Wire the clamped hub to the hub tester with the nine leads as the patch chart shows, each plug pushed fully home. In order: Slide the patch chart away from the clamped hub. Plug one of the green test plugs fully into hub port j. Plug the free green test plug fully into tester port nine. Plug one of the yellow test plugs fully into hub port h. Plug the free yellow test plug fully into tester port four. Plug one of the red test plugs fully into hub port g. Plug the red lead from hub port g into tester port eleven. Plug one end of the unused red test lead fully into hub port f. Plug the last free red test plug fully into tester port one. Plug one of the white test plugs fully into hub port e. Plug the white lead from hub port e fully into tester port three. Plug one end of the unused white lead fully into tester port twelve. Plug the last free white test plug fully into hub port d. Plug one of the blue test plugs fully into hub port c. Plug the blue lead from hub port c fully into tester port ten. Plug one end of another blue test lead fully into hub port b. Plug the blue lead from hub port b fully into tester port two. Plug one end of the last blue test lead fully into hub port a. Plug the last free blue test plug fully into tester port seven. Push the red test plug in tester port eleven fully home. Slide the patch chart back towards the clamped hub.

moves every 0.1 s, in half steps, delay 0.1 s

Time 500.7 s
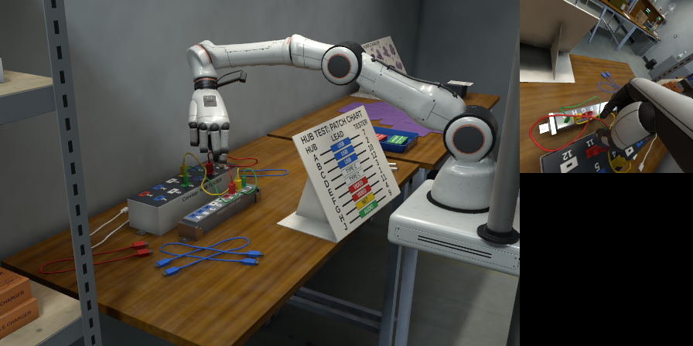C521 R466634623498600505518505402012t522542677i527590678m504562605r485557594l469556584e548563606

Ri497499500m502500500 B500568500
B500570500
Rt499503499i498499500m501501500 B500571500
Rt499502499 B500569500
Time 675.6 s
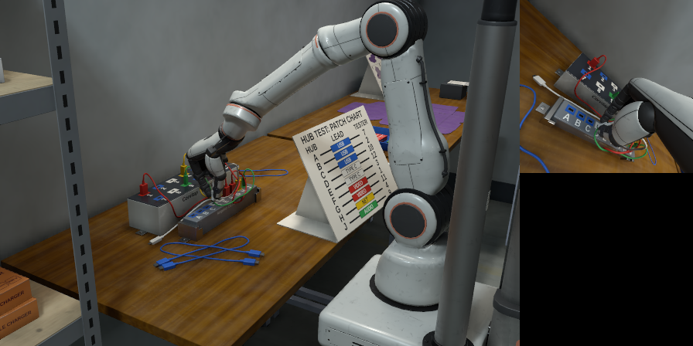C521 R467646601510598519422496563000t519552676i524576678m509564590r486561580l468560572e560530518

hold
hold
R478508507
R459516511
R468514507502500499500
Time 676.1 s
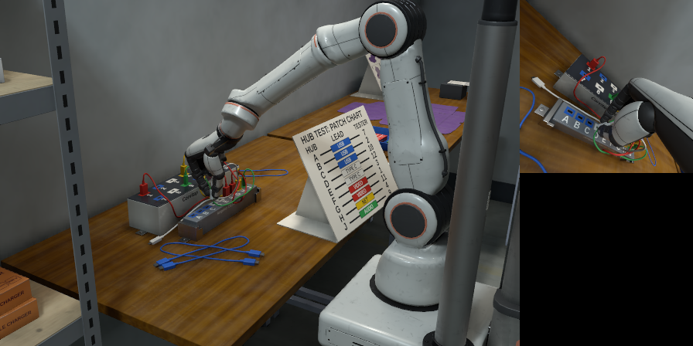C521 R464647602510598519422496563000t519552676i524576678m509564590r486561580l468560572e556532521

hold
hold
hold
hold
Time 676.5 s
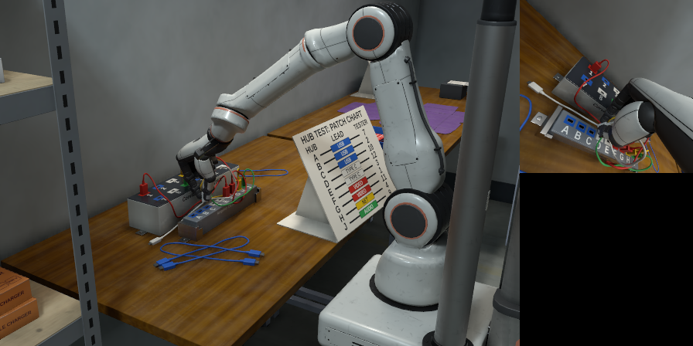C521 R461648602511598519422496563000t520552677i524577678m509564590r486561580l468560572e555532521

R493488505
R491480504
R508492494
R533510480t502516495m500500499
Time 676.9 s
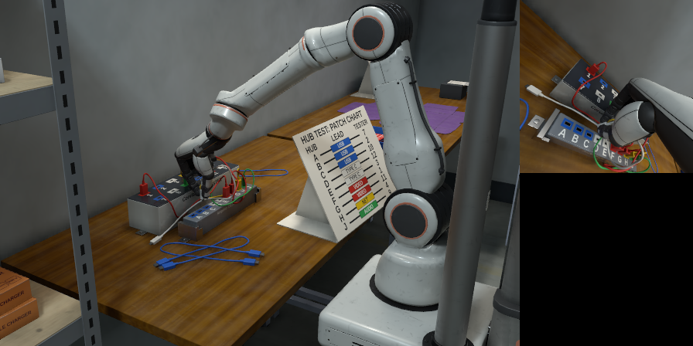C521 R460646603510598519422496563000t520552677i524577678m509564590r486561580l468560572e555532521

R552510470
R560504467
R540498477
hold
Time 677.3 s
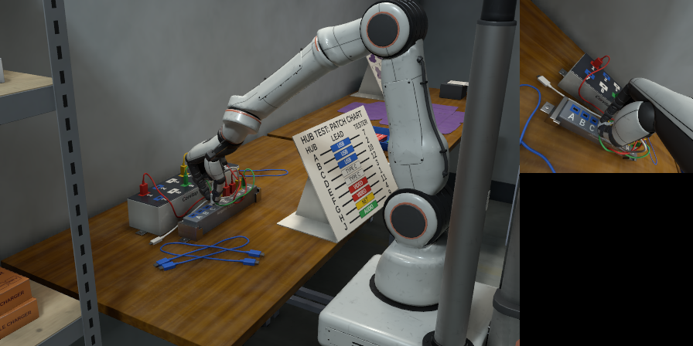C521 R470648597510597520422495563000t520552676i524577678m509564589r486561580l468560572e563529515

hold
hold
R502500499
hold
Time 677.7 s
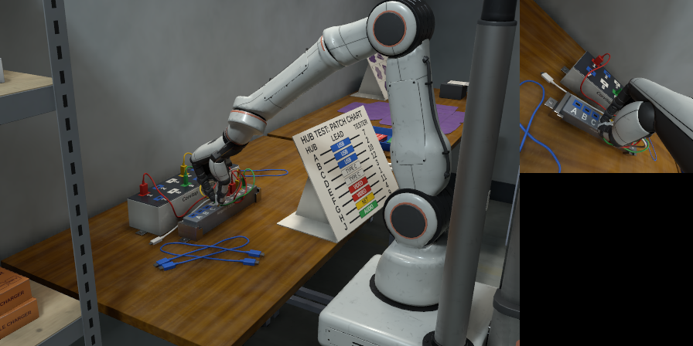C521 R470648596510598520422496563000t520552676i524577678m509564589r486561580l468560572e563529515

R492468503
R477414509
R465374512
R459408525
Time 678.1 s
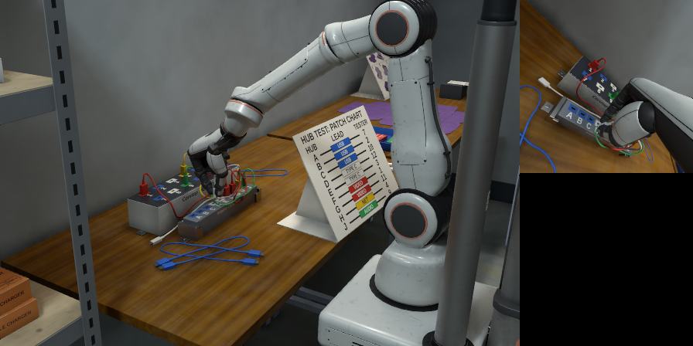C521 R467636598510597520422495563000t520552676i524577678m509564589r486561580l468560572e565529513

R454480553
R463528556
R481522532
hold
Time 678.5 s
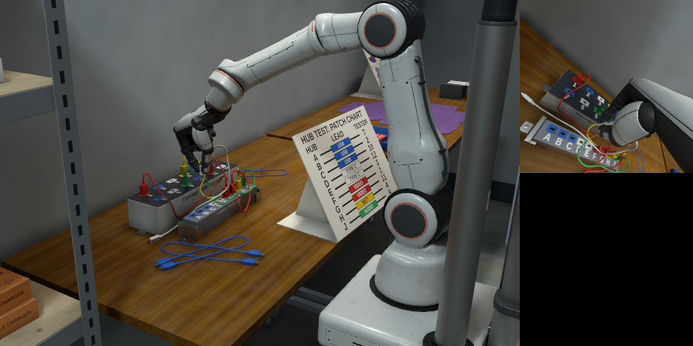C521 R459632607511598519422497563000t520552676i524577678m509564589r486561580l468560572e557531520

R504496499
R504500499501500502500
hold
R486460490
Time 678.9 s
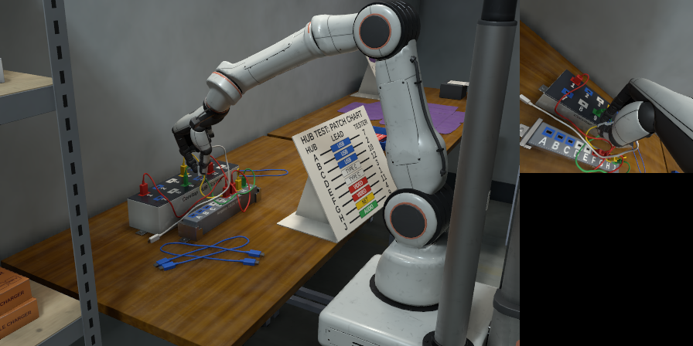C521 R459632607510598519422496563000t520552676i524577678m509564589r486561580l468560572e558531520

R459388472
R457394479
R486492515
R502554535
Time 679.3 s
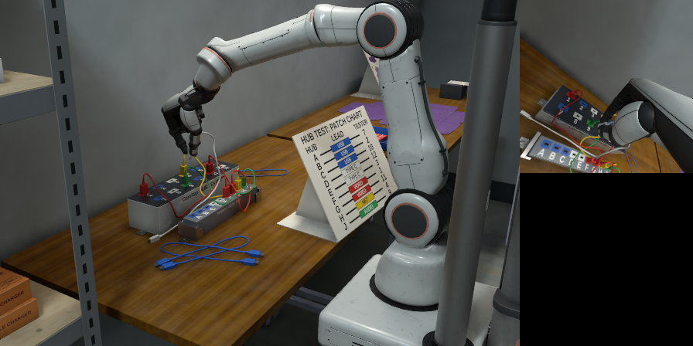C521 R452616604510597520422495563000t520552676i524577678m509564589r486561580l468560572e557531519

R506540523
hold
hold
hold
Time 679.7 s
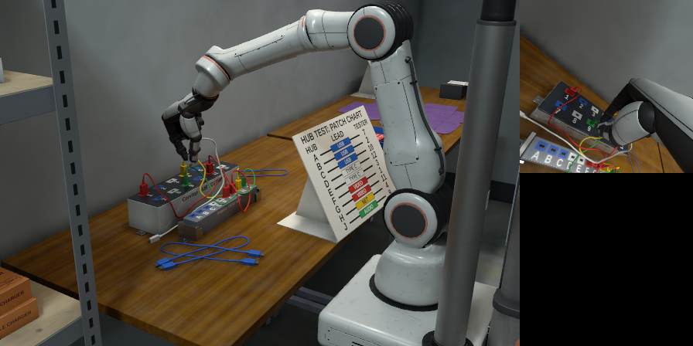C521 R452623608510598519422496563000t520552676i524577678m509564589r486561580l468560572e555532521

hold
R502498499504484502500
R502498496507468503500t501515495i502485494
R505496497508464504500
